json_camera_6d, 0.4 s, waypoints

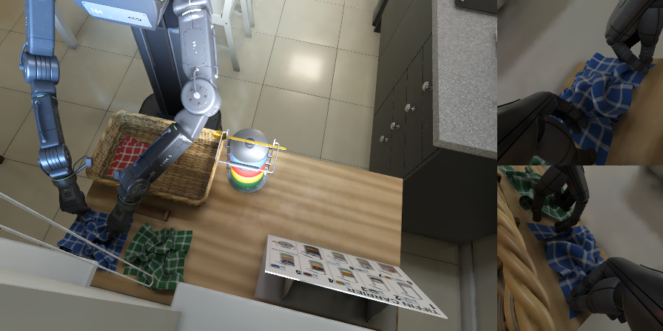R -522 141 1075, -2 48 88, 26 85 -46, 0, tips 13 39 105, 21 41 105, 5 38 105, -9 35 48, -18 35 43. L -393 182 1046, -6 44 90, 60 -70 39, 26, tips 12 -20 104, 20 -59 106, 5 -59 105, -8 -34 55, -18 -33 50. Base. Camera 1069, 4 -42 -91
{"right": {"position": [-0.522, 0.141, 1.075], "rotation": [0.965, -0.219, 0.145, 0.262, 0.849, -0.459], "gripper": 0.000, "thumb": [0.013, 0.039, 0.105], "index": [0.021, 0.041, 0.105], "middle": [0.005, 0.038, 0.105], "ring": [-0.009, 0.035, 0.048], "little": [-0.018, 0.035, 0.043]}, "left": {"position": [-0.393, 0.182, 1.046], "rotation": [-0.797, -0.562, 0.219, 0.600, -0.700, 0.387], "gripper": 0.026, "thumb": [0.012, -0.020, 0.104], "index": [0.020, -0.059, 0.106], "middle": [0.005, -0.059, 0.105], "ring": [-0.008, -0.034, 0.055], "little": [-0.018, -0.033, 0.050]}, "base": [0.000, 0.000, 0.000]}

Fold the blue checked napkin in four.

{"right": {"position": [-0.521, 0.145, 1.074], "rotation": [0.963, -0.228, 0.145, 0.270, 0.844, -0.464], "gripper": 0.000, "thumb": [0.012, 0.033, 0.105], "index": [0.020, 0.045, 0.105], "middle": [0.005, 0.045, 0.105], "ring": [-0.009, 0.034, 0.055], "little": [-0.018, 0.033, 0.049]}, "left": {"position": [-0.393, 0.184, 1.048], "rotation": [-0.811, -0.545, 0.215, 0.583, -0.712, 0.392], "gripper": 0.026, "thumb": [0.012, -0.020, 0.105], "index": [0.020, -0.059, 0.105], "middle": [0.005, -0.059, 0.105], "ring": [-0.008, -0.034, 0.055], "little": [-0.018, -0.033, 0.050]}, "base": [0.000, 0.000, 0.000]}
